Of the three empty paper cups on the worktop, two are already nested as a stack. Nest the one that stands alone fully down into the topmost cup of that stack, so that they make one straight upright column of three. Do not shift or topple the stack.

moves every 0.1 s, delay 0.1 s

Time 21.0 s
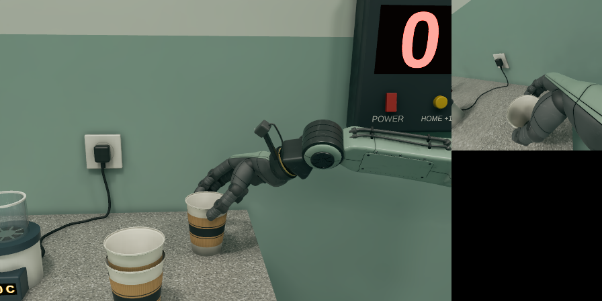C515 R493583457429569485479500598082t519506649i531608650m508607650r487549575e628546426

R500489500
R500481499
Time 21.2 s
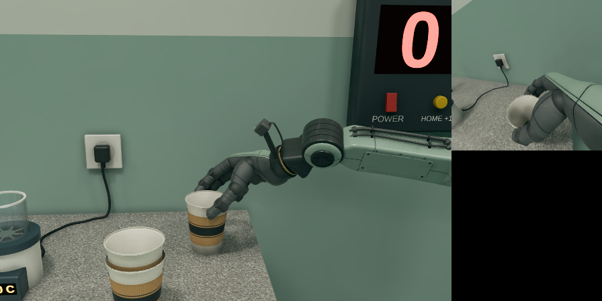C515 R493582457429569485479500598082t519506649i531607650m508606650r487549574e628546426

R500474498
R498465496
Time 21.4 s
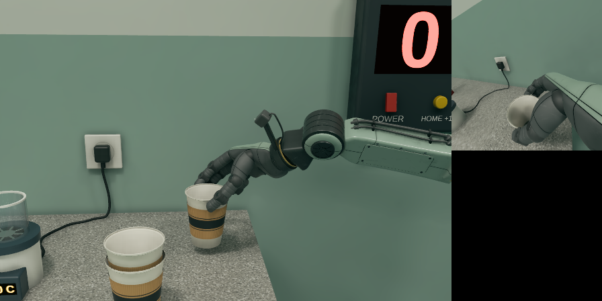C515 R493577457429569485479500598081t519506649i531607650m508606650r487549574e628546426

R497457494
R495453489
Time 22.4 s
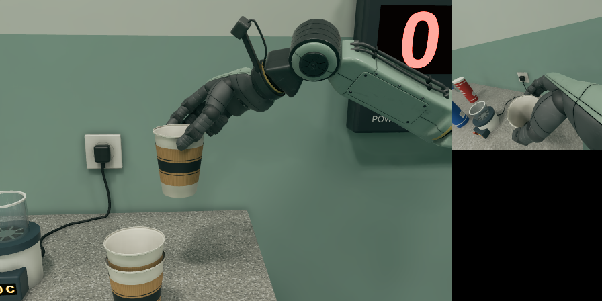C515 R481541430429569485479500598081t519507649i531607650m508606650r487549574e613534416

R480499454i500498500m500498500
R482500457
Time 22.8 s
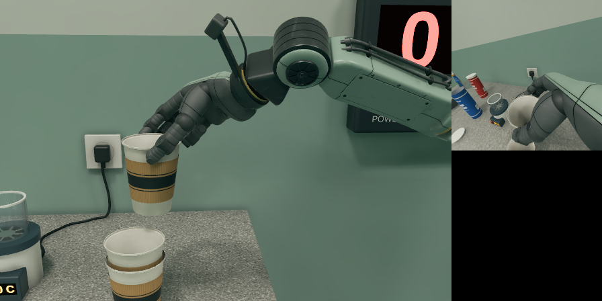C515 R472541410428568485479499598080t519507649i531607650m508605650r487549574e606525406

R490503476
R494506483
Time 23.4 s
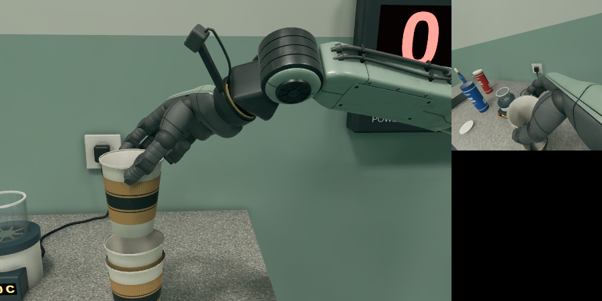C515 R468544400428568485479500598080t519507649i531606650m508605650r487549574e601516399

hold
R500500500
R500502500
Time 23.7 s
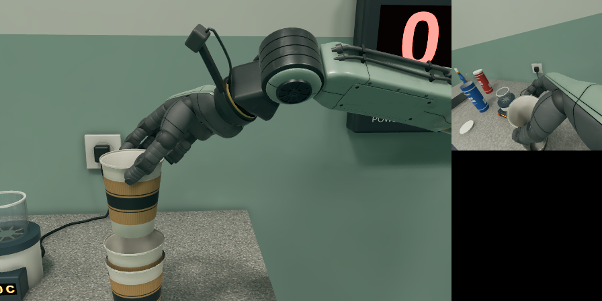C515 R468544400428568485479500598080t519507649i531606650m508605650r487549574e602516399

R499507500499500499500t501503500i500498500
R499513500
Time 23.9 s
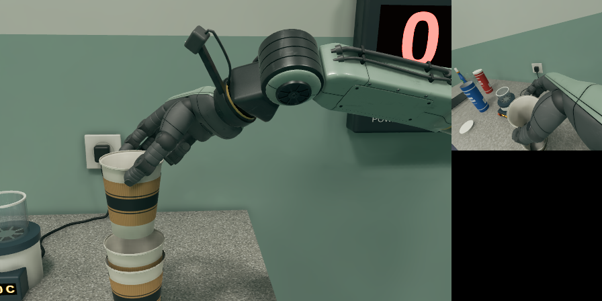C515 R468545400429568485479500598079t519507649i531606650m508605650r487549574e602516399

R499520500499500498500
R500526500499500498500
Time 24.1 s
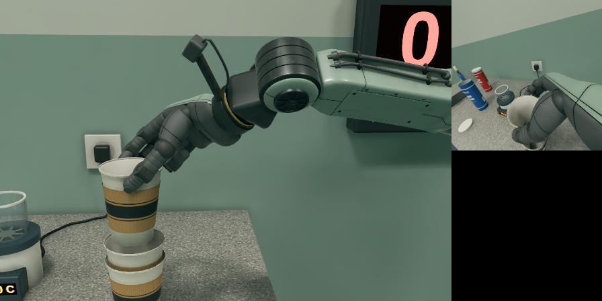C515 R468548400429569484479501598079t520508649i531606650m508605650r487549574e601516399

R499528500
R500529500
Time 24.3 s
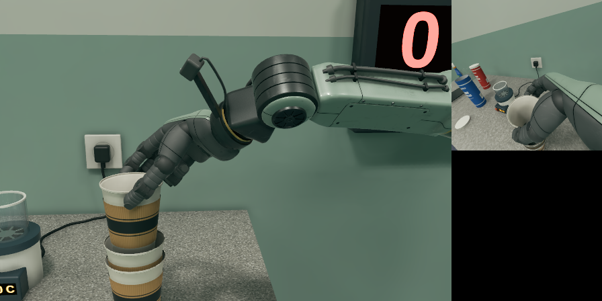C515 R467555400430570484479502598079t520508649i531606650m508605650r487549574e601515399

R501526500
R501523500500500499500
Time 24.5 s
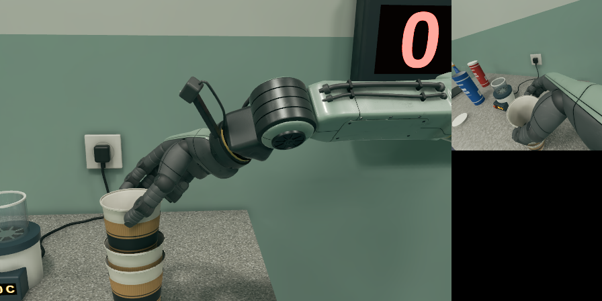C515 R467561400430570484479502598079t520508649i531606650m508605650r487549574e600514399

R500518500
R500513500
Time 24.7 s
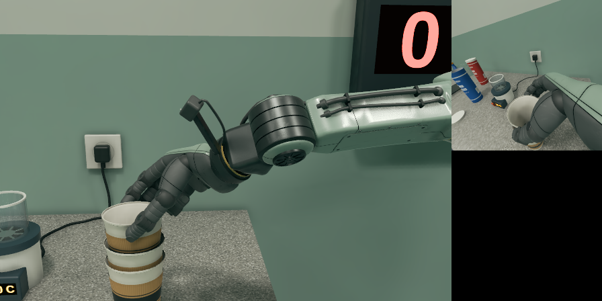C515 R467566400431570484479502598079t520508649i531606650m508605650r487549574e599512399

R501509500
R501505500
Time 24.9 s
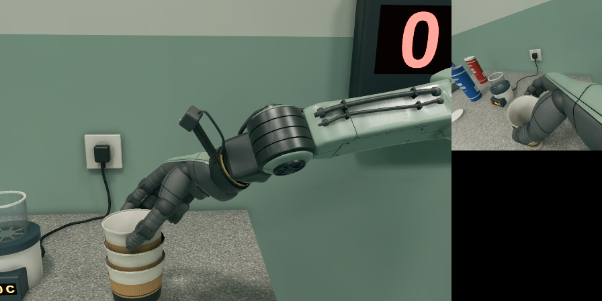C515 R467569400431570484479502598079t520508649i531606650m508605650r487549574e598510399

hold
Rt499503500i500498500m500498500
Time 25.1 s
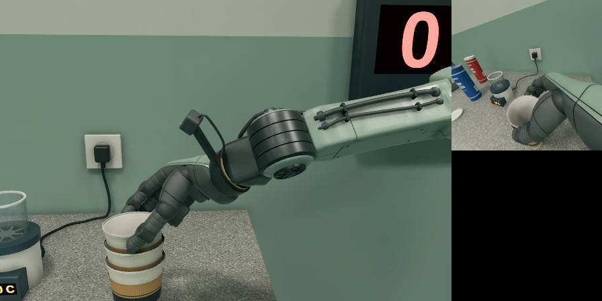C515 R467569400431570484479502598079t520508649i531606650m508605650r487549574e597509399

R500500500
hold
hold
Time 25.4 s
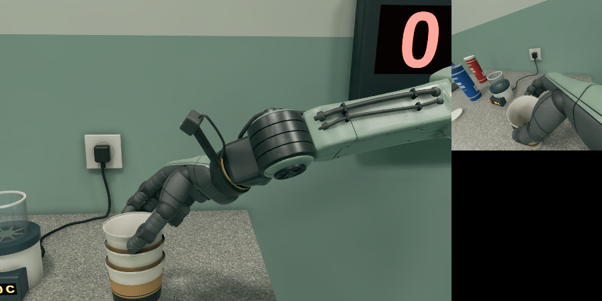C515 R467569400431570484479502598078t519508649i531606650m508605650r487549574e597509399

Rt500502500
Rt500501500i500499500m500499500
Rt500499500i500501500m500501500
hold
Rt500499500i500502500m500502500
Rt500498500m500502500
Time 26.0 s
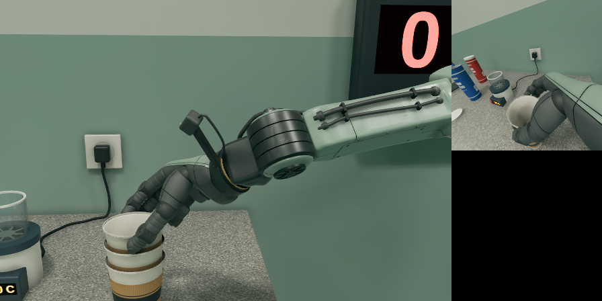C515 R467569400431570484479502598080t519507649i531607650m508606650r487549574e597509399

Rt500496500i500504500m500504500
Rt500492500i500506500m500508500r500500502
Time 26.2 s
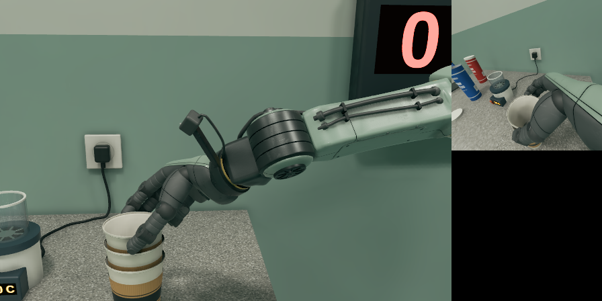C515 R467569400431570484479502598082t519506649i531608650m508607650r487549574e597509399

Ri500506500r500499504
Ri500503500m500504500r500499504
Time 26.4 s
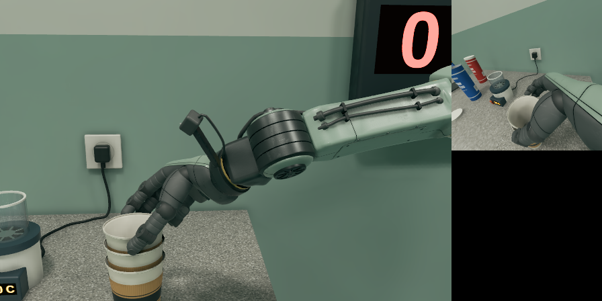C515 R467569400431570484479502598089t519503649i531611650m508610650r487549574e597509399

Rr500499503
Rr500500502
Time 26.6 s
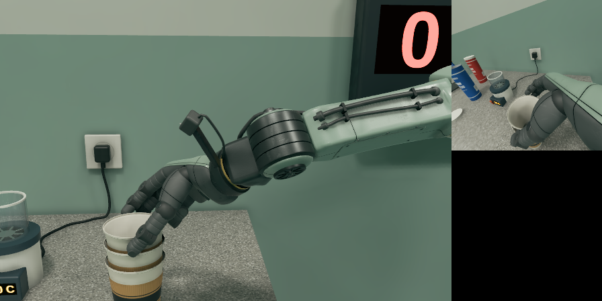C515 R467569400431570484479502598096t519499649i531614650m508614650r487548578e597509399

R501498500t501498500i500502500m500502500
R502494501t501495500i500505500m500505500
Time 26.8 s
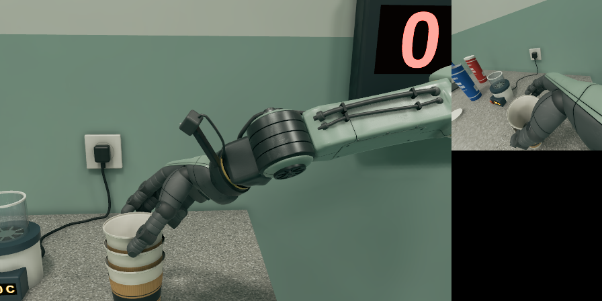C515 R467569400431570484479502598097t519498649i531614650m508614650r487548579e597509399

R503488501t500493500i500507500m500507500
R506481502
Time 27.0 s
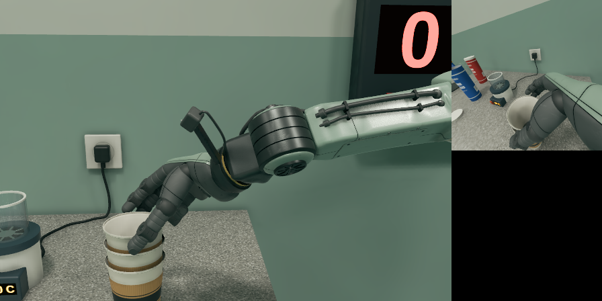C515 R468568400431570484479502598104t520495649i531618650m508617650r487548579e598511399

R509477502
R512474503
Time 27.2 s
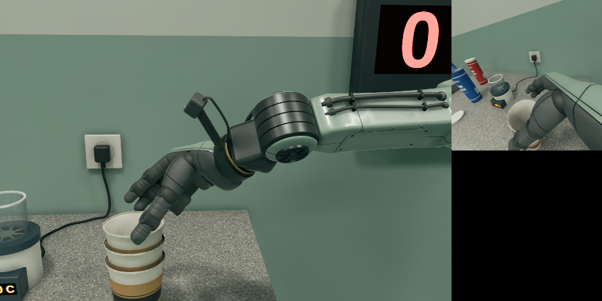C515 R469563400431570484479502598111t519491649i531621650m508621650r487548579e601516400

R515471503
R516473504
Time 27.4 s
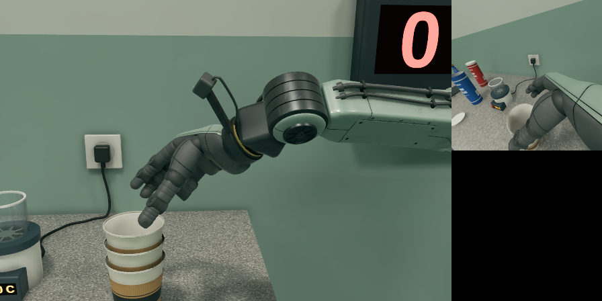C515 R472557401431570484479502598111t519491649i531621650m508621650r487548579e604521400

R516476504
R513481503
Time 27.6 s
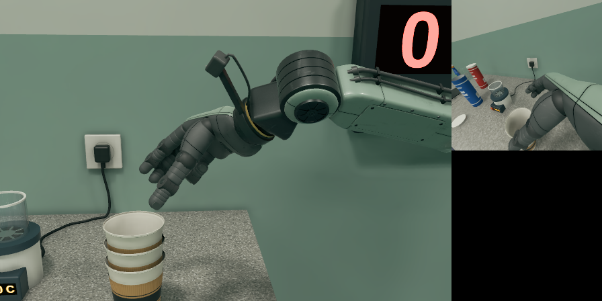C515 R476551402431570483479502598112t519491649i531621650m508621650r487548579e607525401

R509486502
R505492501
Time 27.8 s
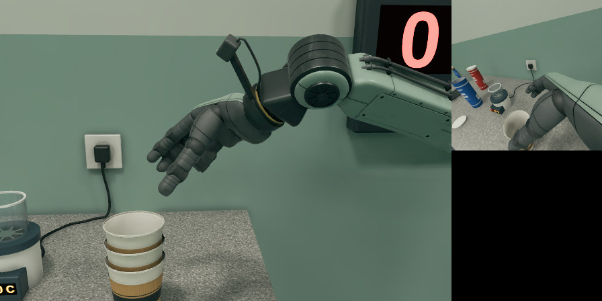C515 R479547403431570484479502598112t519491649i531621650m508621650r487548579e609528402

R502497500
hold
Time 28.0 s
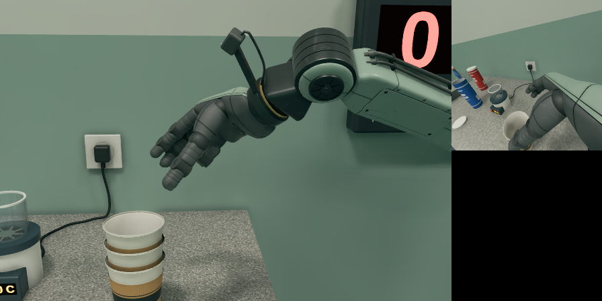C515 R480546403431570484479502598112t519491649i531621650m508621650r487548579e610528402

R500500500
hold
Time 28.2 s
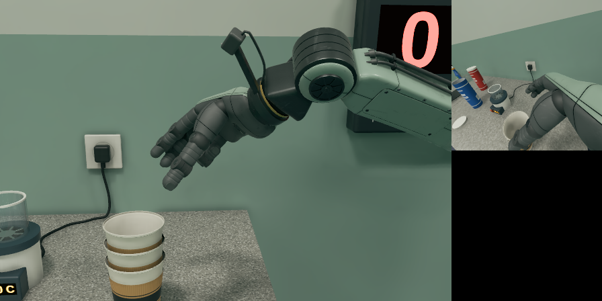C515 R480546403431570484479502598112t519491649i531621650m508621650r487548579e610529402

hold
hold
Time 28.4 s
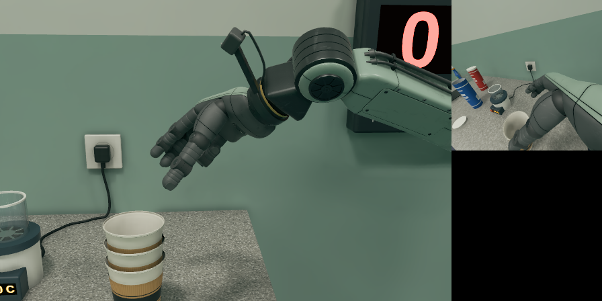C515 R480546403431570484479502598112t519491649i531621650m508621650r487548579e610528402

hold
hold
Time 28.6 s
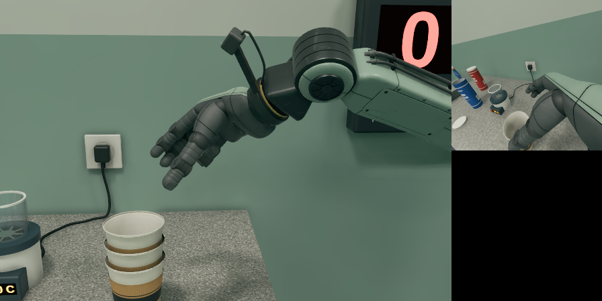C515 R480546403431570484479502598112t519491649i531621650m508621650r487548579e610528402

hold
hold
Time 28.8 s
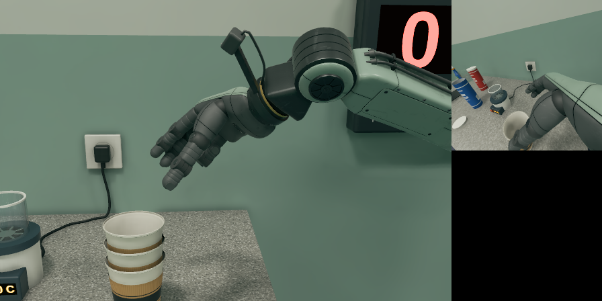C515 R480546403431570484479502598112t519491649i531621650m508621650r487548579e610528402

done
